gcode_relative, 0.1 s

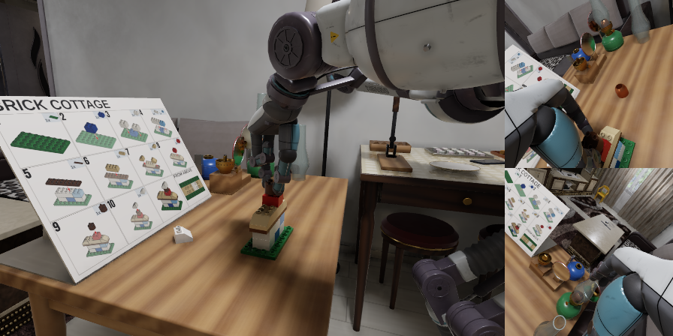R 579 -198 1095, 0 0 -100, 100 0 0, 119, tips 21 -14 152, 30 130 154, 6 130 155. L 679 258 876, 1 -1 -100, -54 84 -1, 13, tips 21 -33 153, 23 -78 155, 9 -55 78. Camera 673 792 1024, 8 -97 -23, -100 -8 1

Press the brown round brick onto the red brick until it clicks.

T2 G91 G1 X-0.1 Y-0.4 Z-3.8 A0.0 B0.0 C0.0 S0.0
